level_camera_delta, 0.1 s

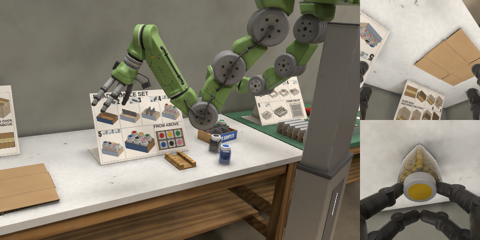R 168 497 1813, -13 92 36, -95 0 -33, 36, tips 19 -26 146, 18 26 147, -18 7 140, -18 -8 140. L -217 292 1073, -46 89 6, -28 -8 -96, 126, tips 18 74 147, 18 -74 147, -18 -74 147, -18 74 147. Base. Camera 594, 2 30 95, 100 -7 0

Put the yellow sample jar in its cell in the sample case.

R502470490500503500485t500519493i500473490m500495498r500505499 L500500499500500500500 B500500500
